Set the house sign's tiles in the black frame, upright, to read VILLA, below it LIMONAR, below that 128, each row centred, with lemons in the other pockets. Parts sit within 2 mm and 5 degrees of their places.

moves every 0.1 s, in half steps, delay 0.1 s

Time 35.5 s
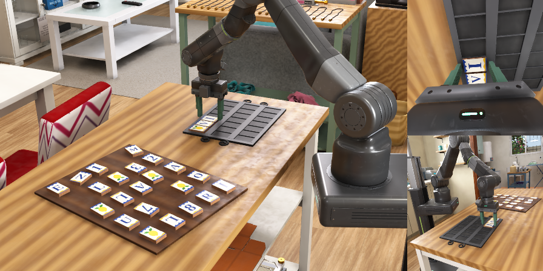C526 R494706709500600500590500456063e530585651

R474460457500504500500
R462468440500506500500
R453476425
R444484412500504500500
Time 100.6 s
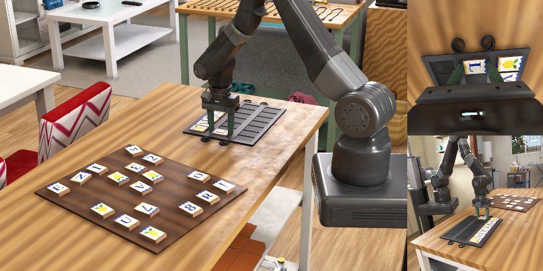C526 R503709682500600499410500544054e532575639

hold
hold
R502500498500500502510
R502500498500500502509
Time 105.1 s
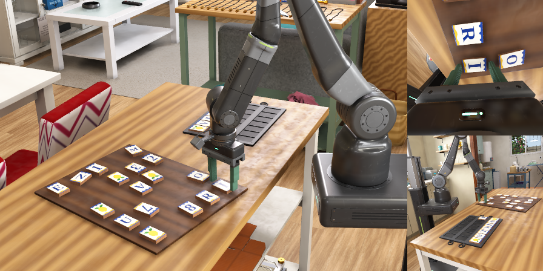C526 R502708597500600501428500569063e532562584

hold
hold
R502500500500500500478
hold
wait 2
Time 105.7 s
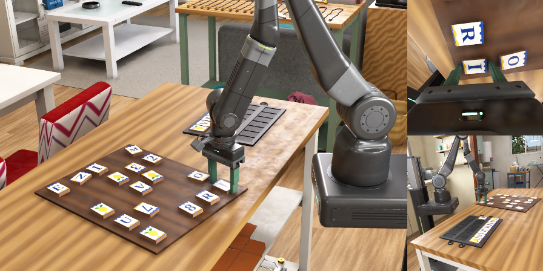C526 R502709597500600501428500569063e531563584

hold
hold
R502490500
R502478500
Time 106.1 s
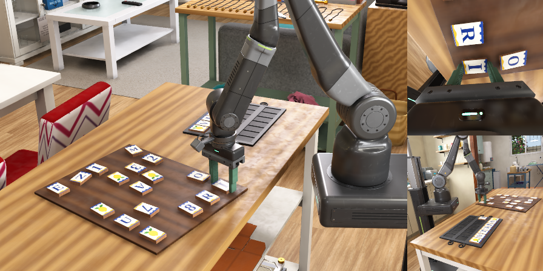C526 R502708597500600501428500569054e531563584

R503468508500498500500
R502462524500494500500
R504464547500492500500
R505472569500492500500
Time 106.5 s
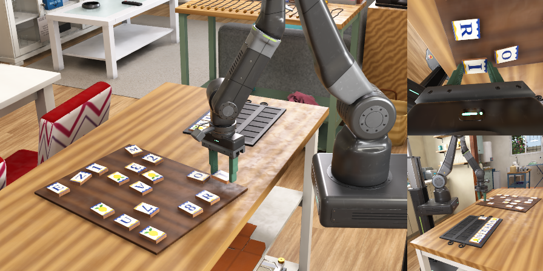C526 R502701601500600500426500567054e537559586

R506480587500492500500
R507486599500492500500
R508492605500492500500
R508496607502492500500
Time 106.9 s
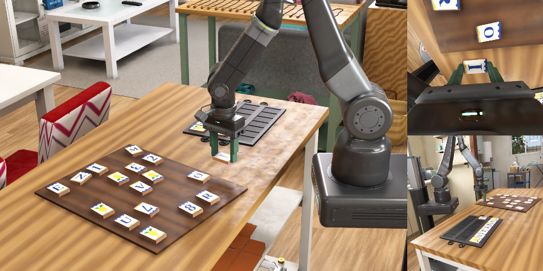C526 R504697620500600499422500562054e541557597

R506500609502492500500
R506500609502492500500
R508500607502492500500
R508500607502492500500
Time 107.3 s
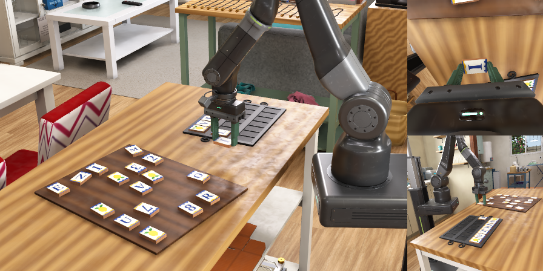C526 R505697644500600500418500558054e540559611

R506500607502492500500
R506500607502492500500
R508502603500492498500
R507504597498492498500
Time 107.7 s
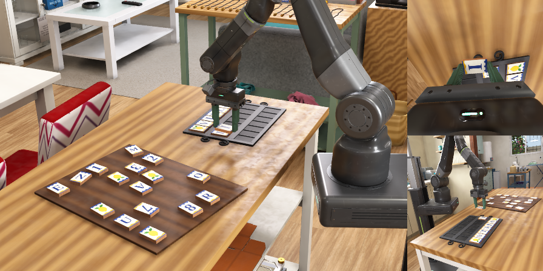C526 R506698668500600500415500552054e540563624

R506510587498492500500
R505518573500492500500
R505524555500494500500
R504524539498494500500
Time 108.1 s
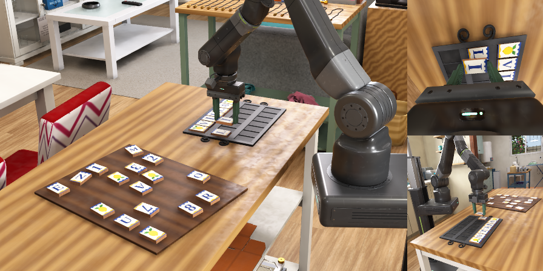C526 R507701686501600498412502547054e538569637

R504520524498494500500
R501514510
R502506502498498502500
R500500500
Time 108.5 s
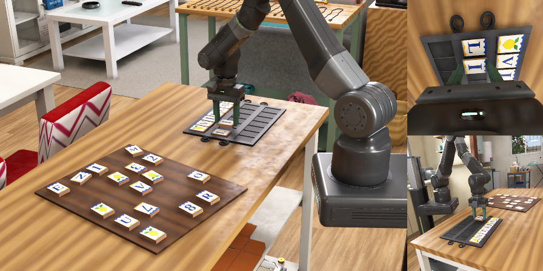C526 R508705691501600496410502544054e536574643

hold
hold
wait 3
R502498496
hold
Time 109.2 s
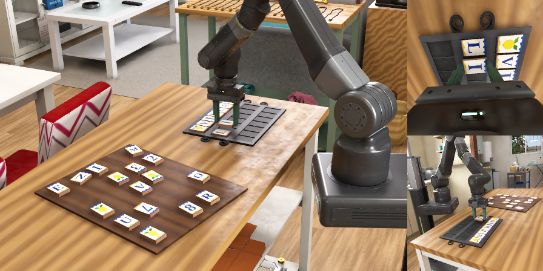C526 R508705691500600496410502544054e537574643

hold
hold
R500510496
R500520496
R500516498502500500500
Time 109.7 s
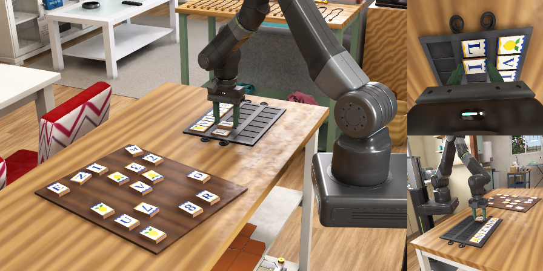C526 R508707691500600496410502544054e536575644

R502508502
R502504500506500501500
R502502498508500501500
R500498496506500501500
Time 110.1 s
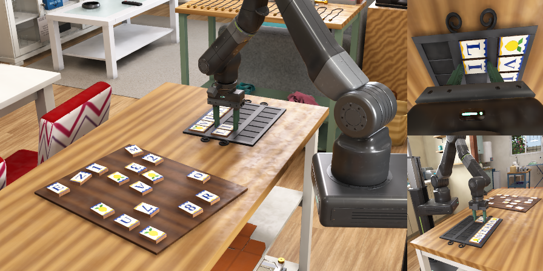C526 R508709691500600499410501544054e535576644

hold
hold
R502498498500500500510
R502498498500500500509
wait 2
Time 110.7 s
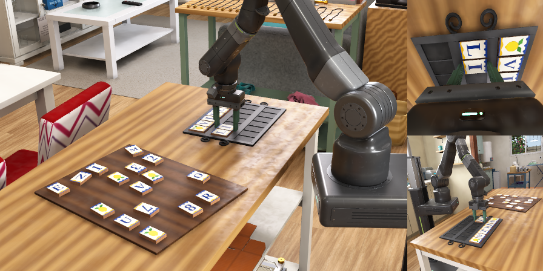C526 R508709691500600500410500544054e535576643

hold
hold
R502496498
R502484498
R500470496
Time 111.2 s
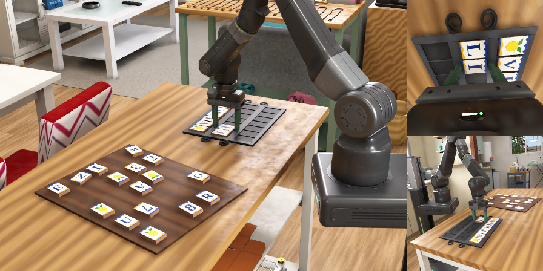C526 R508709691500600500410500544063e535576643

R487460491500506500500
R471458483500514500500
R451466471500516500500
R435472462500516500500
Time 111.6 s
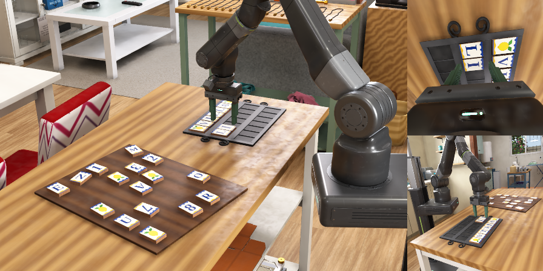C526 R504702689500600500413500549063e536572639

R420480454500516500500
R412488449500514500500
R409494447500514502500
R409496447500516502500
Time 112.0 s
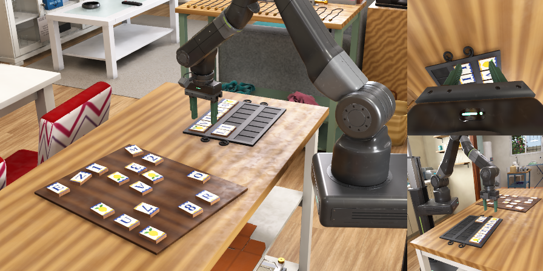C526 R487698680501600500419500558063e530572632

R411498447500516500500
R410498449500516500500
R410500449500516502500
R410500449500514502500
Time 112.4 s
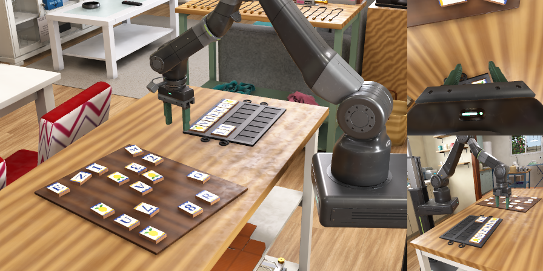C526 R467697669501600500427500568063e520577625

R414502450500514502500
R420506454500516502500
R431512461500516500500
R445516467500514500500
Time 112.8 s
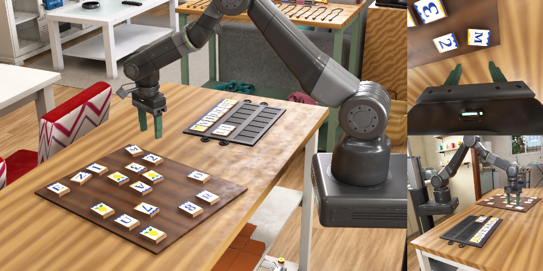C526 R448698658500600500435500576063e511585619

R458518474500512502500
R471518483500512502500
R485514491500508500500
R494510495500506500500
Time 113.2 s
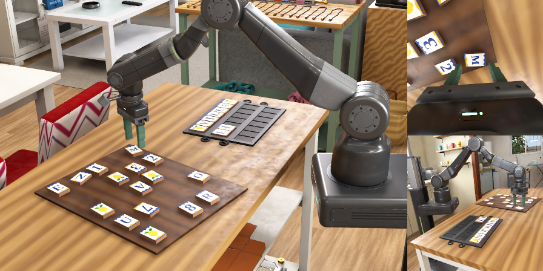C526 R437702653500600500443500582063e505591616

hold
hold
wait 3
R502498500
hold
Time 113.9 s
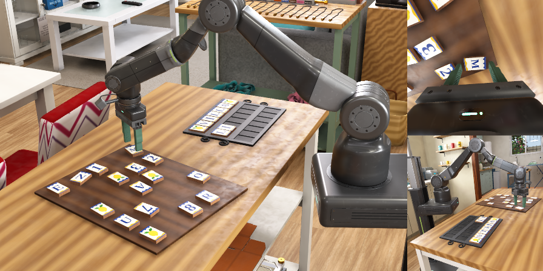C526 R436704652500600500446500584063e504593616

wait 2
R502510500
R502522500
R502522498
R502514498
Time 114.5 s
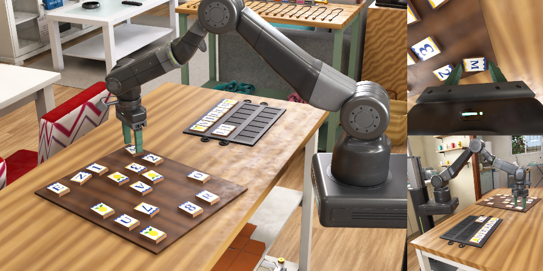C526 R436706653500600500446500584063e503594617

hold
hold
hold
R502498498500500500478
hold
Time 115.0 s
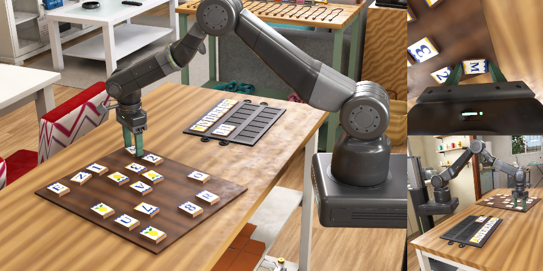C526 R437708653501600500446500584063e502595617

hold
hold
hold
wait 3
R502492500
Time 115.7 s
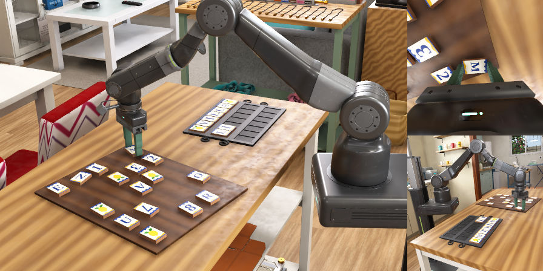C526 R437708653501600500446500584054e502595617

R502478500
R508466503500496502500
R521462510500490500500
R540464522500488500500
